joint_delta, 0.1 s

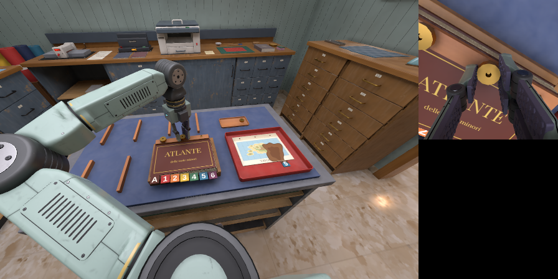R joints -61 107 77 109 70 96 -81, 672 31 952, 0 0 -100, 51 -86 0, 24. Torso joints 618. Base. Camera 236 -13 1350, 70 -11 -71, -16 -99 0

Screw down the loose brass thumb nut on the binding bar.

R511464476499526536803491 B500500500
